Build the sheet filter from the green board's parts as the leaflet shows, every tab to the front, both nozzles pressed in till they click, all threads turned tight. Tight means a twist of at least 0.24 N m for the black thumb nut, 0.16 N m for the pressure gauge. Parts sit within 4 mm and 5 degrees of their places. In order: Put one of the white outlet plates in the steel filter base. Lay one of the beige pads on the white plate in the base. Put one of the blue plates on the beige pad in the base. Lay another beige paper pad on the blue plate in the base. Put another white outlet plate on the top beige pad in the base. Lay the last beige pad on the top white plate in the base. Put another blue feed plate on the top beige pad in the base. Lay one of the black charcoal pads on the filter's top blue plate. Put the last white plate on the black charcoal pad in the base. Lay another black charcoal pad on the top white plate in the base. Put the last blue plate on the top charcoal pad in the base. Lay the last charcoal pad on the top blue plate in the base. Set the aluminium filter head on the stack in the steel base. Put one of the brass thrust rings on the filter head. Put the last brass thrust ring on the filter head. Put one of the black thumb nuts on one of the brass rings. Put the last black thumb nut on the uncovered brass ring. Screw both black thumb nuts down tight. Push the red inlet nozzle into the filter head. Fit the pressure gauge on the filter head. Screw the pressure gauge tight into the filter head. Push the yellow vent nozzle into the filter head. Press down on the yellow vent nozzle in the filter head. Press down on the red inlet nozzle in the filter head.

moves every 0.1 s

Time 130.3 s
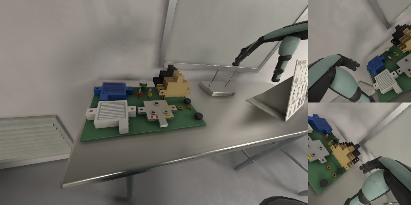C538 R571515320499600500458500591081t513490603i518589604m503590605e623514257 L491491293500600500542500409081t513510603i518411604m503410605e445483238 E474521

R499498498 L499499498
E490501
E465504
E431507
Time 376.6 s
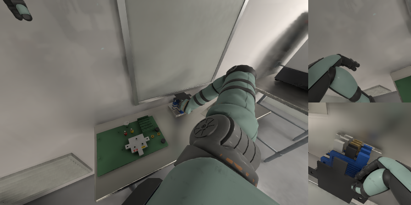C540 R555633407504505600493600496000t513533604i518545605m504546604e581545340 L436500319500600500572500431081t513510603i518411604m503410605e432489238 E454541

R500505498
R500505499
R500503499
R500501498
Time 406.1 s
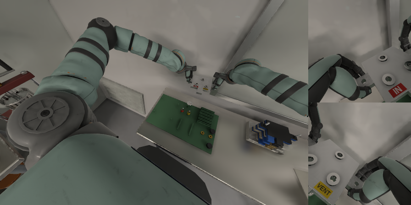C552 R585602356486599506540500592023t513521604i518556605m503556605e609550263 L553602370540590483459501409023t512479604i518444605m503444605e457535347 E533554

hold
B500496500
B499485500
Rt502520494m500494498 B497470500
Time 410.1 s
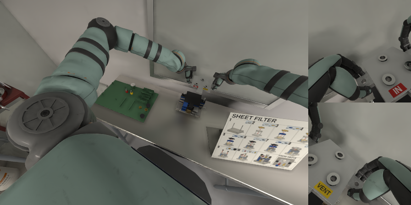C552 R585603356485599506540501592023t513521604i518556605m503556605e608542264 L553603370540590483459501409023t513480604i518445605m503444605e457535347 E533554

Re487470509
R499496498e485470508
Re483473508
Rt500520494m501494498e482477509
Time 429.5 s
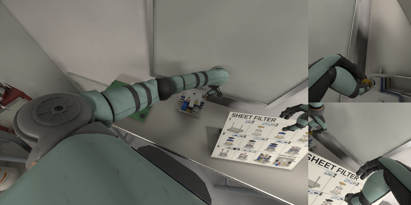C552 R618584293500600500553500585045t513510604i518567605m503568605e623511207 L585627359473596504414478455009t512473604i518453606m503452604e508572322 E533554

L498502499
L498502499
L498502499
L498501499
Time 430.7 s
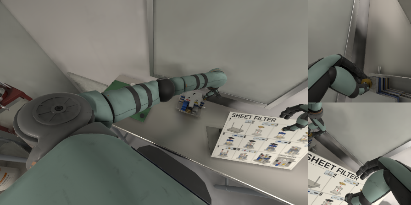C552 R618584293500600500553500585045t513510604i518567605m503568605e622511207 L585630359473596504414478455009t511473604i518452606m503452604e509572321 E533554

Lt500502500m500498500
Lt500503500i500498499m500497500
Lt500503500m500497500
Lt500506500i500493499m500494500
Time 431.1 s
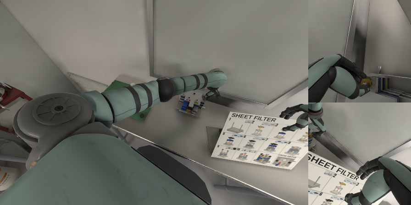C552 R618584293500600500553500585045t513510604i518567605m503568605e622511207 L585630359473596504414478455013t511476604i518450606m503449604e509572321 E533554

Lt501508500i499488499m500491500
Lt501505500i499490500m500492501
hold
hold
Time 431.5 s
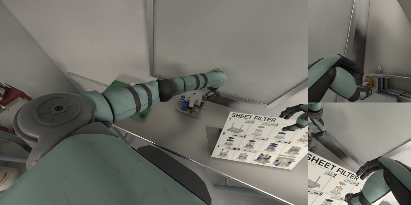C552 R618584293500600500553500585045t513510604i518567605m503568605e623511207 L585630359473596504414478455030t512482604i517439606m503440605e509572321 E533554

Lt501500500m500499500
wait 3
L498493499
L497485499
L492476500500499500500
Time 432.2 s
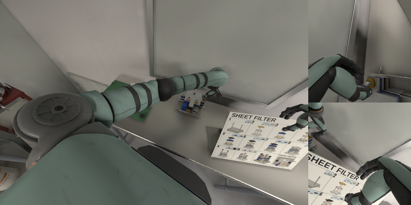C552 R618584293500600500553500585045t513510604i518567605m503568605e622511207 L585627359473596504414478455030t513482604i517439606m503440605e508572322 E533554

L484470500500498499500t500501500m500499500
L470475501500496498500
L457483502500494497500e454517526
L448491502500493497500e448519523
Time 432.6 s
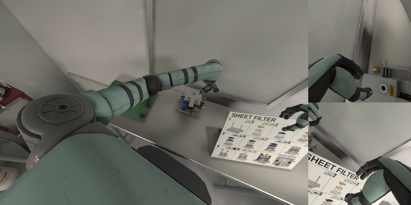C552 R618584293500600500553500585045t513510604i518567605m503568605e622511207 L574617360476597503416481450031t513482604i517439606m503439605e492577332 E533554

L445496502500492497500e447519517
L445500502499492497500
L445503502499492497500
L445505502500492497500
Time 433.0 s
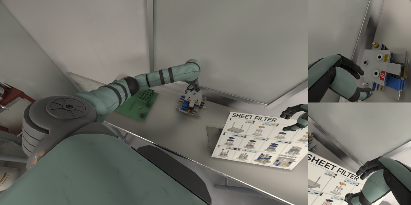C552 R618584293500600500553500585045t513510604i518567605m503568605e623511206 L551617360482598502421486440031t513483604i517439606m503439605e468585337 E533554

L445506502500492497500
L445508502500492497500
L445510502500492497500
L446511502499492497500
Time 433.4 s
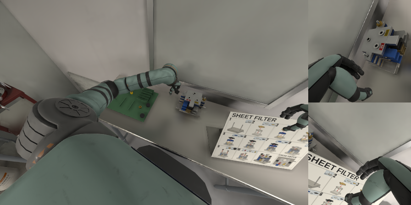C552 R618584293500600500553500585045t513510604i518567605m503568605e623511207 L527621361487599501428492431031t513483604i517439606m503439605e444589335 E533554

L447513502499492497500
L447515502500492497500
L448516502500492497500
L449518502500493497500
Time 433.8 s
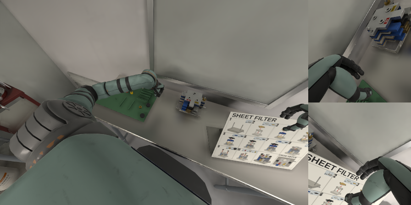C552 R618584293500600500553500585045t513510604i518567605m503568605e623511207 L505627363493600500437495423031t513483604i517439606m503439605e421589327 E533554

L451520502501493497500
L453523501501493497500
L455527501500493498500
L460533501500494498500
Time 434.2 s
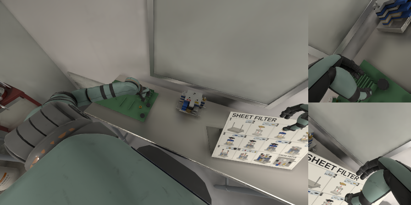C552 R619584293500600500553500585045t513510604i518567605m503568605e623511207 L484638364498600500445498417031t513483604i517439606m503439605e404587315 E533554

L467537501501495498500
L480530500
L492519499500499500500
L498509499500499500500
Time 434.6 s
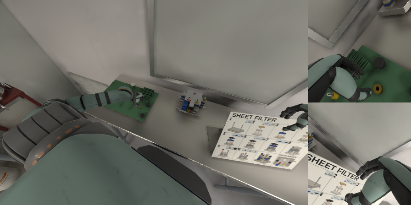C552 R619584293500600500553500585045t513510604i518567605m503568605e624511207 L475652364500600500449500414031t513483604i517439606m503439605e401589308 E533554

hold
hold
hold
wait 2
L501498499
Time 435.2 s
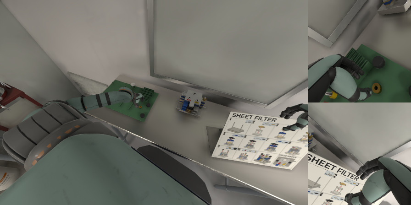C552 R619584293500600500553500585045t513510604i518567605m503568605e623511207 L475652364500600500449500414031t513483604i517439606m503439605e401590307 E533554

hold
hold
hold
L499504498
L499509496
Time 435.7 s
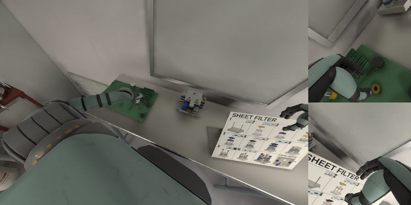C552 R619584293500600500553500585045t513510604i518567605m503568605e623511207 L475653364500600500449500414031t513483604i517439606m503439605e401591307 E533554

L499513495
L499516495
L499515496
L499511498
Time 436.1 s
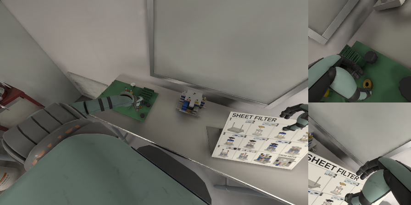C552 R619584293500600500553500585045t513510604i518567605m503568605e623511207 L475660363500600500449500414031t513483604i517439606m503439605e403594305 E533554

L499506499
L500503499
hold
hold
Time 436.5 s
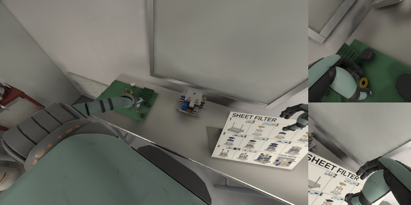C552 R619584293500600500553500585045t513510604i518567605m503568605e623511207 L475663363500600500449500414031t513483604i517439606m503439605e404596304 E533554

Li501499500
hold
L499499499500500499500
L499499499501500499500
L500500499503501499500
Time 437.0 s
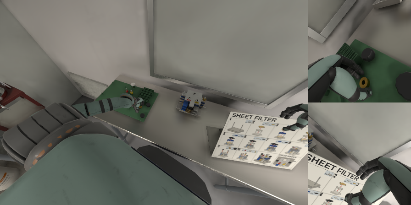C552 R619584293500600500553500585045t513510604i518567605m503568605e623511207 L475663363501600501449501414032t512483604i518439605m503439605e403596304 E533554

hold
L499500499501500499500
Lt501500501
Lt500496501i500506500m500505500
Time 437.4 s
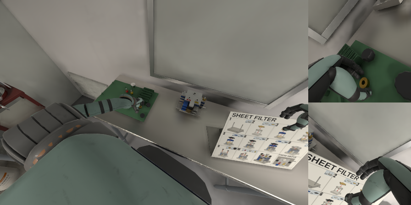C552 R619584293500600500553500585045t513510604i518567605m503568605e623511207 L475663363502600503449503414031t512483604i518438605m503439605e403596303 E533554

hold
Lt500495500i500506500m500505500
Lt500494500i500506500m500505500
Lt501493500i500506500m500505500
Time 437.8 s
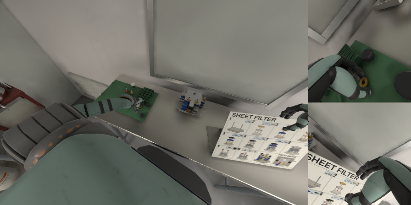C552 R619584293500600500553500585045t513510604i518567605m503568605e623511208 L475662363502600503449503414023t512481605i518446606m503445605e403596304 E533554

Li500506500m500505500
Lt501492499i500506500m500505500
Lt500490499i500506500m500505500
Lt500489499i499507500m500505500
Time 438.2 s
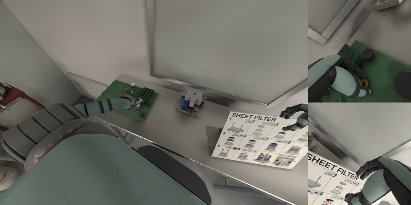C552 R619584293500600500553500585045t513510604i518567605m503568605e623511208 L475662363502600502449503414016t512480606i518452606m503450606e403596304 E533554

Lt501493499i499503499m500501500
Lt501489497i499504498m500501499
Lt501486496i499506496m500502498
Li500503497
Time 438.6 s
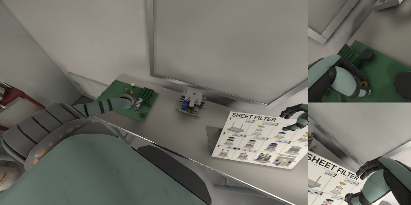C552 R619584293500600500553500585045t513510604i518567605m503568605e623511208 L475662363502600502449503414014t512480605i517455606m503451605e403596304 E533554

L500501501t501483496i500505497m500505499
hold
hold
L500496501
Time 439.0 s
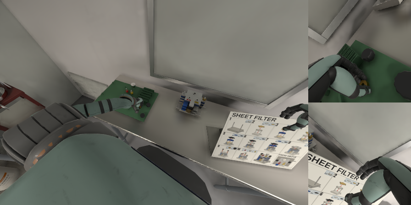C552 R619584293500600500553500585045t513510604i518567605m503568605e623511208 L475662363502600502449503414012t512478605i518455605m503451606e403596303 E533554

L502489501
L508477501t500487497
L517468501500500500500t500491498i500504499m501504498
L529468502m501501499
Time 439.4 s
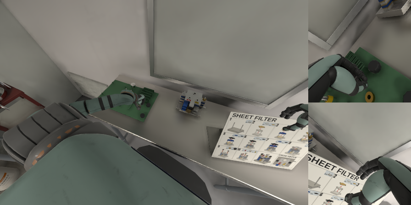C552 R619584293500600500553500585045t513510604i518567605m503568605e623511207 L480652363502600503449503414000t512467603i518458604m503455604e403594305 E533554

L539472504t501497500
L545475504499500500500t500500501i500500501m500503501
L546477504499500501500t500499501
L546478505t500497501
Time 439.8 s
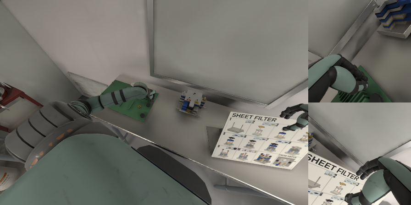C552 R619584293500600500553500585045t513510604i518567605m503568605e623511207 L500642366501600502449502414000t512467604i518457606m503457605e416599315 E533554

L545479505t500496500
L534484503t501497499i499503499m500502499
L515492500t501494498i499505498m500503499
Lt501496499i500504499m500502500
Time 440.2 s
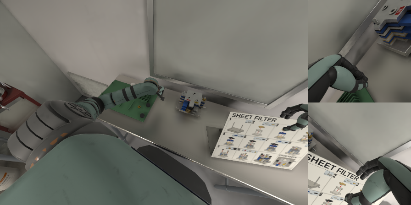C552 R618584293500600500553500585045t513510604i518567605m503568605e623510207 L511637367501600502449502414000t512466604i517458605m503459605e428601321 E533554

L498498499t501496499i500503499m500501500
hold
hold
Lt501497499
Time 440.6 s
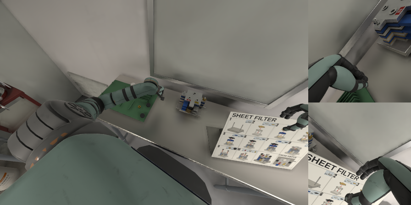C552 R619584293500600500553500585045t513510604i518567605m503568605e623511207 L511637367501600502449502414000t512466605i518458605m503459605e429601321 E533554

hold
hold
hold
hold
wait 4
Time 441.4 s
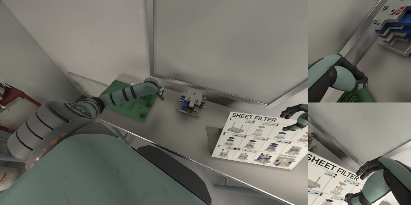C552 R618584293500600500553500585045t513510604i518567605m503568605e623511207 L511637367501600502449502414000t512466605i518458605m503459605e429601321 E533554

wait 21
Lt501500500i500496501
Lt500514502i500482503m501508488
Lt500527502i499469502m502510472
Lt499536500i496461498m502505464
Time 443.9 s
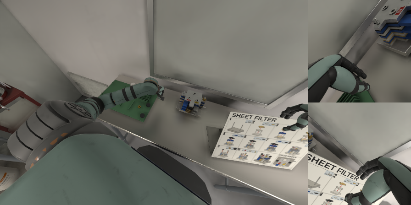C552 R618584293500600500553500585045t513510604i518567605m503568605e623511207 L511637367501600502449502414009t513477606i518443608m504467593e429601321 E533554

Lt501530498i496473497m501498472
Lt501522497i496481496
hold
Lm500498497
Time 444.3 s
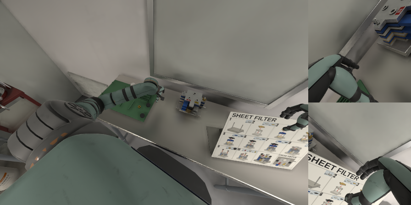C552 R618584293500600500553500585045t513510604i518567605m503568605e623511207 L511637367501600502449502414056t513508604i513412604m505465565e429601321 E533554

hold
L499498499t499494501i499502501
L495496498t500490498i500507501
L489494498t500487493i500511496
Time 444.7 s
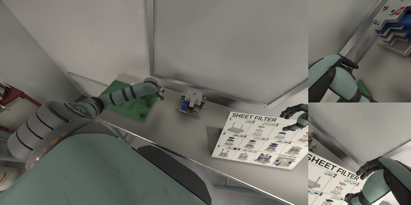C552 R618584293500600500553500585045t513510604i518567605m503568605e623511207 L510637367501600502449502414053t513505604i513414605m505464563e428601321 E533554

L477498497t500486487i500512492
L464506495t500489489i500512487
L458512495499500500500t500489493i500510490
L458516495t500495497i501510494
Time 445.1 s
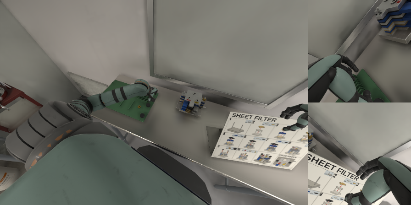C552 R618584293500600500553500585045t513510604i518567605m503568605e623511207 L497639365501600501449502414029t513489592i513431593m505464563e415597316 E533554

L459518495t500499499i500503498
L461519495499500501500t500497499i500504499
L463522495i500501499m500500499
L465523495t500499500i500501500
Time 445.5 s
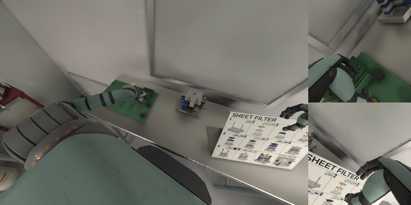C552 R619584293500600500553500585045t513510604i518567605m503568605e623511207 L482647364500600500449500414023t513486591i513436591m505464563e404593308 E533554

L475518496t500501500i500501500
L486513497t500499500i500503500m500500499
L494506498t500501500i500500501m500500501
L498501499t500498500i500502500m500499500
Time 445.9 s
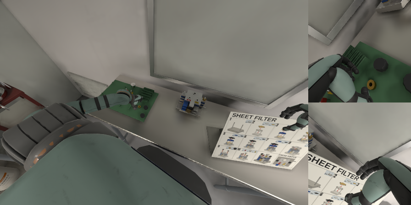C552 R619584293500600500553500585045t513510604i518567605m503568605e624511207 L472655362500600500449500414021t513485590i514438591m505464562e400592304 E533554

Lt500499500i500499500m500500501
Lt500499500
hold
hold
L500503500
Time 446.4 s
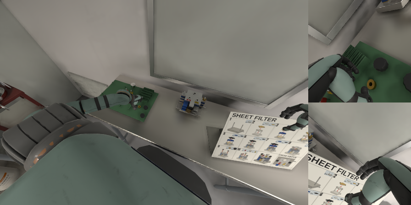C552 R619584293500600500553500585045t513510604i518567605m503568605e623511207 L472655363500600500449500414021t513484590i514437591m505464563e400592304 E533554

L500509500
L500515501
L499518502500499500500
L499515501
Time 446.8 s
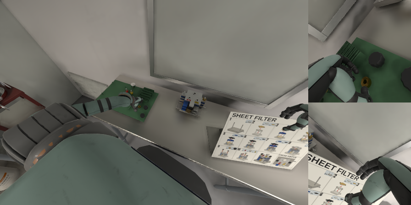C552 R619584293500600500553500585045t513510604i518567605m503568605e623511207 L472663363500600500449500414021t513484590i514437591m505464563e402595303 E533554

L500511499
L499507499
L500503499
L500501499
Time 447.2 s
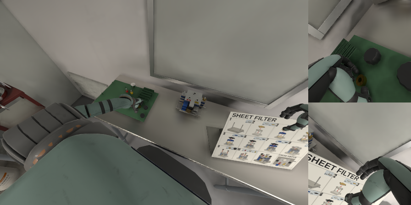C552 R619584293500600500553500585045t513510604i518567605m503568605e623511207 L472666363500600500449500414021t513484590i514437591m505464563e404597302 E533554

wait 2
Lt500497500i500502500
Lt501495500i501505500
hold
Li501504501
